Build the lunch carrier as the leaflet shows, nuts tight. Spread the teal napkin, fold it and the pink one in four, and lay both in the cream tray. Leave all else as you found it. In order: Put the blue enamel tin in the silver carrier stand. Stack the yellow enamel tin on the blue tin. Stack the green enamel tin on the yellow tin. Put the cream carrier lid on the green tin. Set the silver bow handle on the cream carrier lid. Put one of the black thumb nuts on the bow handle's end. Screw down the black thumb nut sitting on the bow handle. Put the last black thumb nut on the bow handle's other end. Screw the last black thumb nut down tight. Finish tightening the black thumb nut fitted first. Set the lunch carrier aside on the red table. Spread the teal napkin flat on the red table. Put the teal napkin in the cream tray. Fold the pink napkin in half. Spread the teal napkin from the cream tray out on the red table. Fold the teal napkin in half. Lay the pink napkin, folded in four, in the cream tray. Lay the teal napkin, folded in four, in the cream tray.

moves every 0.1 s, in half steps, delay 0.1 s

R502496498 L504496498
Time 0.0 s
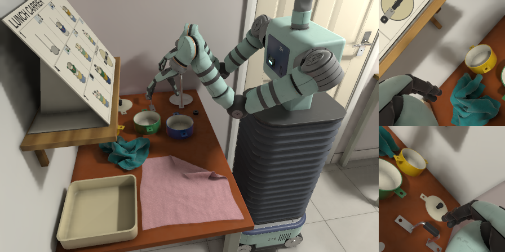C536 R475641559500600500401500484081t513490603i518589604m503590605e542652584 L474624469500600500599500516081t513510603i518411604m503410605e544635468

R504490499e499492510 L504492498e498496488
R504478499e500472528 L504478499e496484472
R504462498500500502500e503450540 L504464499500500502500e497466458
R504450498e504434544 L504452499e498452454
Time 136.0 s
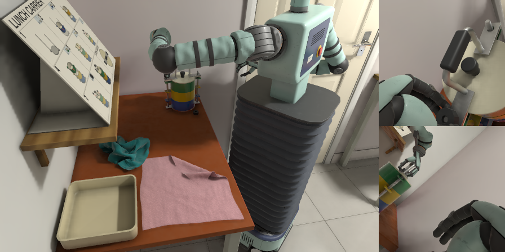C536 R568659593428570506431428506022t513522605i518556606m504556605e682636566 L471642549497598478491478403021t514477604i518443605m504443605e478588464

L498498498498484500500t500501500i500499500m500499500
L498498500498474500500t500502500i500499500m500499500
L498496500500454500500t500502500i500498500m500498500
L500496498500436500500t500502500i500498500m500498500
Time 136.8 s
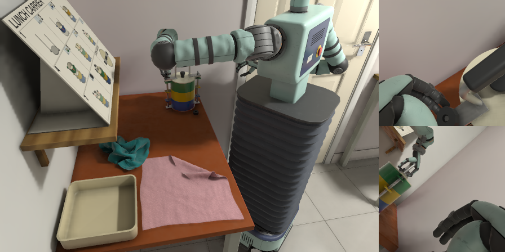C536 R567660593428570506431428506022t513522605i518556606m504556605e682636566 L471642549513597481553477418029t514481605i518439605m503439605e477584464

L500498500500410500500i500501500
L500496498500410500500t499501500
L500496498500410500500i500499500
L501496496500414502500
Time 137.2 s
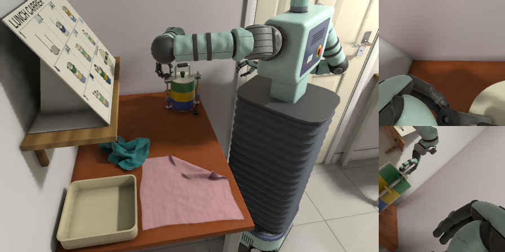C536 R567660593428570506431428506022t513522605i518556606m504556605e682636566 L470642549522597493593477470030t514482605i518440605m503439605e477581471

L502496498500430502500
L502496498500450500500
L500496498500472500500
hold
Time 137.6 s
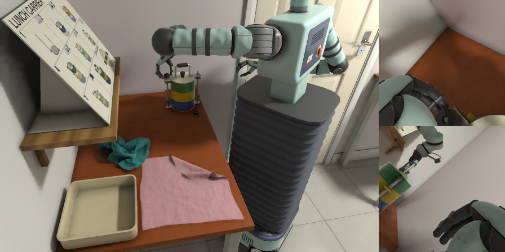C536 R567660593428570506431428506022t513522605i518556606m504556605e683635566 L470642549522597505595477521031t513482605i518439605m503439605e477578479

hold
hold
L504498499500504500500t499495500i500504500m500505500
L504498499500508500500
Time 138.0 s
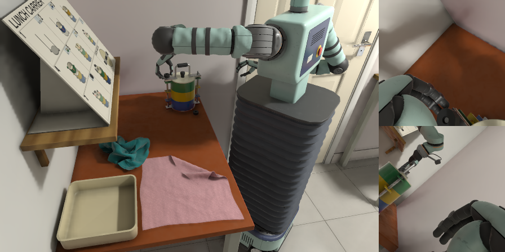C536 R567659593428570506431428506022t513522605i518556606m504556605e683635566 L470642549522597506594477525031t513482605i518439605m503439605e477577480

L502496500500512500500t500495500i500504500m500505500
L502496500500518500500t500499500i499500500m500501500
L502496500500530500500t501494498i500503499m500502499
L502498500500542500500t501488496i500508498m500504498
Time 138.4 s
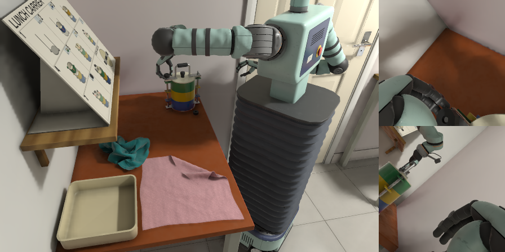C536 R567659593428570506431428506022t513522605i518556606m504556605e683635566 L470642549522597503597478513025t513479605i518441605m503442606e477578478

L502498500500558500500t500486496i500509498m500505498
L504496499502572500500t499489497i500507498
L502496498502578500500t499488497
L502498498500578500500t499487496i499508498m501505498
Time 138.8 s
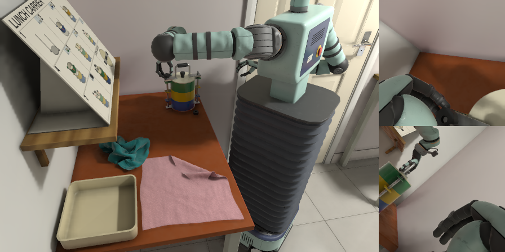C536 R567660593428570506431428506022t513522605i518556606m504556605e683635566 L471642549521597492592477468021t514477604i518443605m503442605e477581472

L502496498500578500500t498486496m501506498
L502496500502580500500
L502498498502578500500
L502498498500578500500
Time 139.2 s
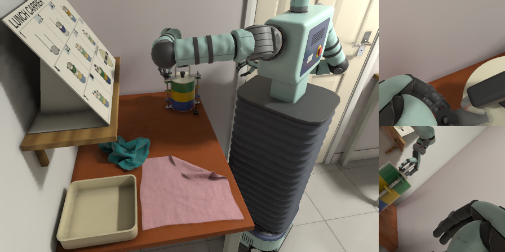C536 R567659593428570506431428506022t513522605i518556606m504556605e682635566 L471642549513598482558478421021t514477604i517443605m503443605e477584465

L502496498500580498500e503518492
L502496498500576498500
L502498498500562500500
L502496498500544500500
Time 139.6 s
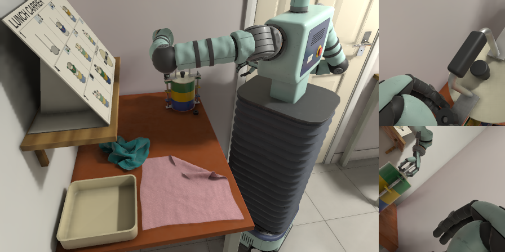C536 R567660593428570506431428506022t513522605i518556606m504556605e682636567 L471642549501597478506478403021t514477604i517443605m503443605e478587463

L500496498500524500500
Lt497486496i500508498
hold
hold
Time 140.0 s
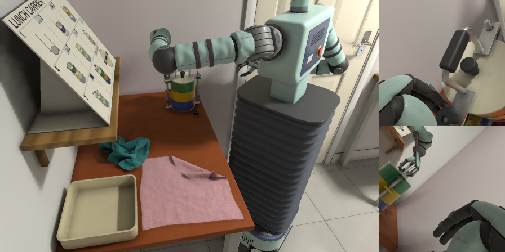C536 R567660593428570506431428506022t513522605i518556606m504556605e682636566 L471642549497598478491478403021t514477604i518443605m503443605e478588464

L500498498498496498500t498493498i500504499m500503499
L500498498498492498500t501500500i499500500m500501500
L498496498500484500500t500501500i500499500m500499500
L498496498500472500500t500502500i500498500m500498500
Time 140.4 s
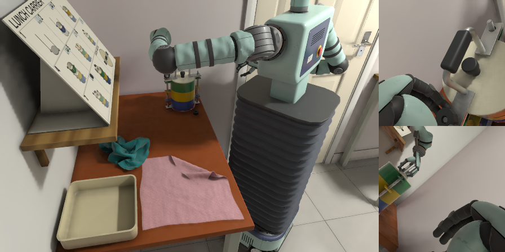C536 R567660593428570506431428506022t513522605i518556606m504556605e682636566 L471642549499597478495478403023t514478604i518443605m503442605e478588464

L500498498500454500500t500502500i500498500m500498500
L500498498500438500500i499498500m500498500
L500496498500424500500
L500496498500416500500
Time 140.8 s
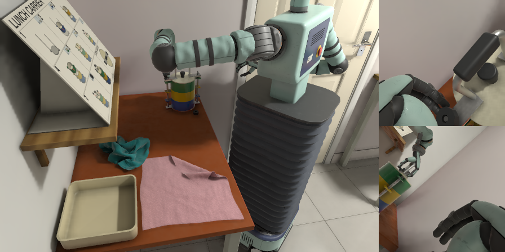C536 R567660593428570506431428506022t513522605i518556606m504556605e682636566 L471642549507597479532477408028t514480604i518440605m503440605e478586463

L500496500500412500500
L500496500500410500500
L500496500500410500500
L500496498500410500500
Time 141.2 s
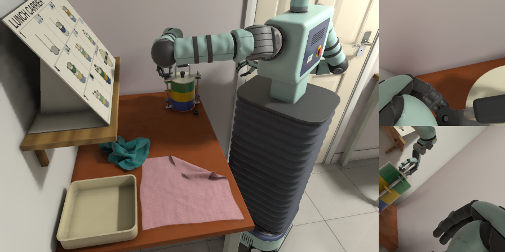C536 R567660593428570506431428506022t513522605i518556606m504556605e682636566 L471642549519597488582477447028t514480604i517439605m503439605e477583467

L499498496500410500500t500501500i500501500
L499498496500414500500
L502496498500430502500
L502496498500448502500t499501500
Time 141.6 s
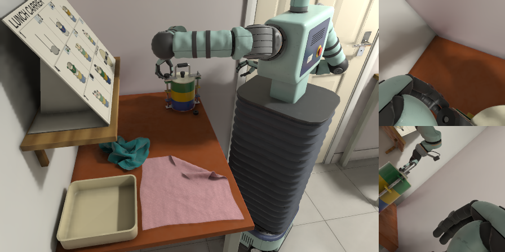C536 R567660593428570506431428506022t513522605i518556606m504556605e682636566 L470643549523597502597477508029t514481604i517440605m503439605e477580475

L502496498500472500500i501499500
Lt499501500
Lt499501500
L502498498500500500500
hold
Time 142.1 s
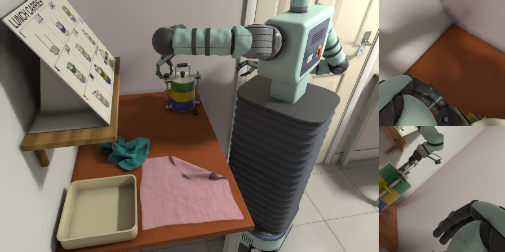C536 R567659593428570506431428506022t513522605i518556606m504556605e683636566 L470642549522597506594478525030t513482604i518439605m503439605e477578479

Lt500497500i500502500m500503500
L500496500500504500500t500495500i500504500m500505500
L500496500500506500500
L502496500500510500500t500496500i500504500m500505500
L502496500500518500500t500498500i500501500m500501500
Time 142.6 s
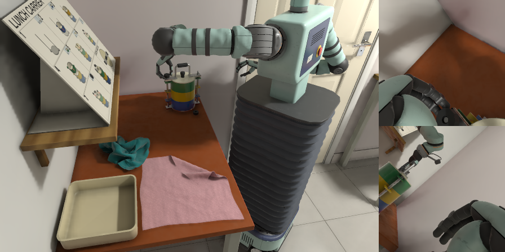C536 R567659593428570506431428506022t513522605i518556606m504556605e683636566 L470642549522597505595478523026t513480604i518441605m503442605e477578479

L502498500500530500500t500491498i499505499m500503499
L504498499500544500500t501485496i499508498m501505498
L504498499500558500500t500484495i499510497
L502498500500572500500t500486496m501506498
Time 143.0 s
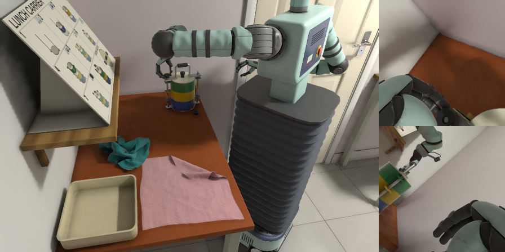C536 R567659593428570506431428506022t513522605i518556606m504556605e683636566 L470642549523597500597477501023t514478604i518442605m503443606e477580476

L502498500502578500500t500489497i500509498
L504498499502578500500i500507498
L504498499500578500500
L504498499500580500500t500487497i499509498
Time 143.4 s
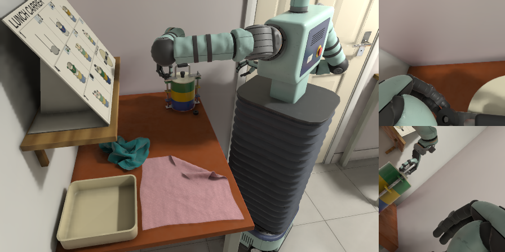C536 R567659593428570506431428506022t513522605i518556606m504556605e683636566 L471642549519597488583478449023t514478604i518443605m504443605e477583468

L504496499500580500500t500485496m500506498
L504496499500578500500t499487496m500505498
L504498498500578500500t499489497i500507498
L504498498500576500500
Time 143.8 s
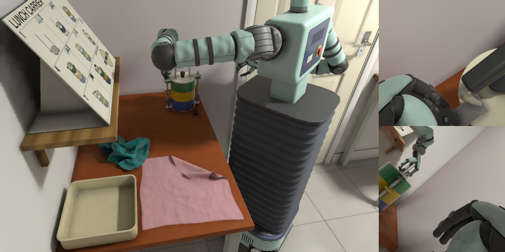C536 R567659593428570506431428506022t513522605i518556606m504556605e683636566 L471642549509597480539478411022t514478604i517443605m503443605e478586464

L504498498500564500500t499488497i500508498
L504496498500546500500t500486496i500509498
L502496498498524500500t499488497i500508499
Lt499489497i499507498
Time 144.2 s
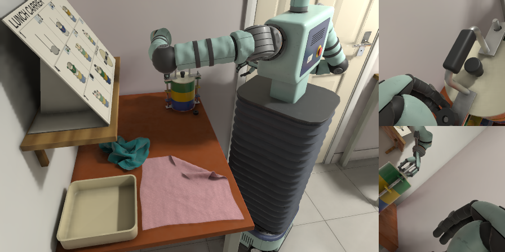C536 R567660593428570506431428506022t513522605i518556606m504556605e682636566 L471642549499598478494478403022t513478604i518443605m503443605e478588464

Li499507498
L502498498500500500500
hold
Lt500491498i500505499m500503499
L500496498500498500500t500497500i500502500m500501500
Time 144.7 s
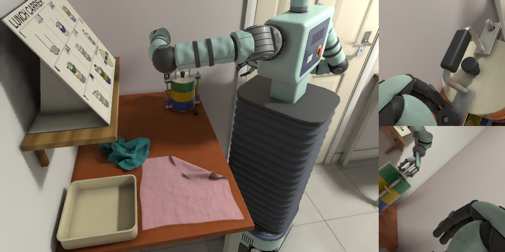C536 R567659593428570506431428506022t513522605i518556606m504556605e683636566 L471642549498597478491478403023t513478604i518443605m503443605e478588464

L500496498500494500500t500501500i500499500m500499500
L502498498500484500500t500501500i500499500m500499500
L500498498500474500500t500502500i500498500m500498500
L500496498500456500500t500502500i500498500m500498500
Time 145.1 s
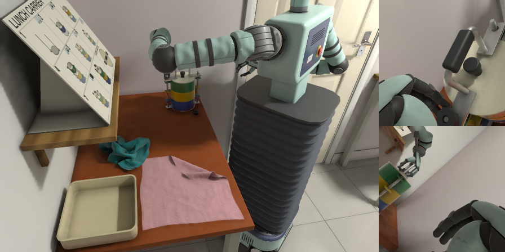C536 R567660593428570506431428506022t513522605i518556606m504556605e682636567 L471642549500597478497478403026t513479605i518441605m503442605e478587464

L502496500500438500500t500502500i500498500m500498500
L500498500500424502500t500502500
L500496500500416502500i499500500m500499500
L500496498500412500500
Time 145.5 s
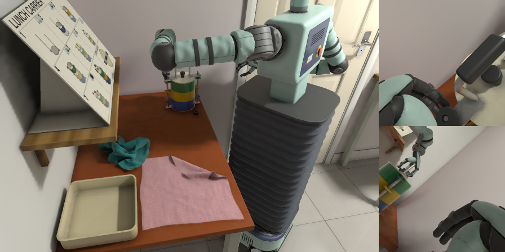C536 R567659593428570506431428506022t513522605i518556606m504556605e682636566 L471643549508597479532477408029t513481605i518439605m503440605e477585464

L500496498500410500500
L500498498500410500500
L500496498500410500500
L500496498500410500500
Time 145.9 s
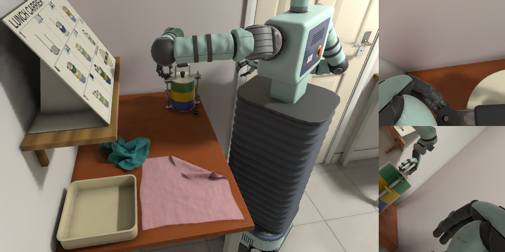C536 R567660593428570506431428506022t513522605i518556606m504556605e682636566 L471643549520597489586477454030t513482605i517439605m503439605e477582469

L500496498500414500500
L502496498500430502500
L502496498500448502500
L500496498500472500500
